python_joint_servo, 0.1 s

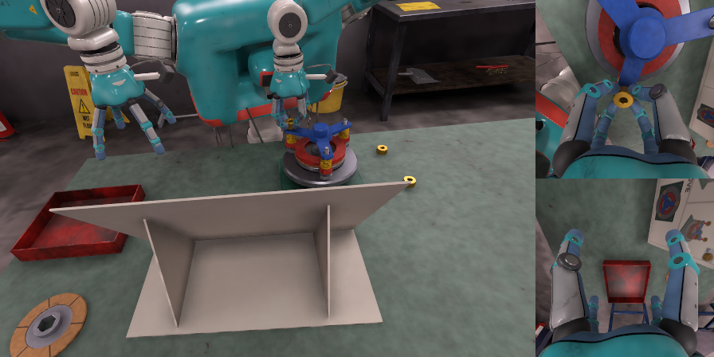R joints 106 97 -85 130 115 -89 116, 327 -339 224, -1 0 -100, 47 -88 -1, 126, tips 0 -73 123, 72 0 123, 0 72 123, -72 0 123. L joints 121 26 -93 113 -66 65 117, 292 -16 149, 0 1 -100, 97 26 0, 22, tips 0 16 123, 18 0 123, 0 -20 123, -18 0 123. Torso joints 402. Base. Camera 854 -246 490, -74 21 -64, 34 94 -9
right.servo_j([1.850, 1.686, -1.491, 2.262, 2.003, -1.551, 2.016])
right.gripper.move(0.126)
right.move_thumb(0.000, -0.073, 0.123)
right.move_index(0.072, 0.000, 0.123)
right.move_middle(0.000, 0.072, 0.123)
right.move_ring(-0.072, 0.000, 0.123)
left.servo_j([2.111, 0.459, -1.619, 1.964, -1.157, 1.136, 2.045])
left.gripper.move(0.022)
left.move_thumb(0.000, 0.016, 0.123)
left.move_index(0.018, 0.000, 0.123)
left.move_middle(0.000, -0.020, 0.123)
left.move_ring(-0.018, 0.000, 0.123)
torso.move(0.402)
base.move(0.000, 0.000, 0.000)

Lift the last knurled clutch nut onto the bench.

right.servo_j([1.850, 1.687, -1.491, 2.263, 2.003, -1.550, 2.016])
left.servo_j([2.116, 0.464, -1.610, 1.964, -1.147, 1.143, 2.039])
left.gripper.move(0.008)
left.move_thumb(0.000, 0.007, 0.118)
left.move_index(0.004, 0.000, 0.116)
left.move_middle(0.000, -0.002, 0.115)
left.move_ring(-0.004, 0.000, 0.116)
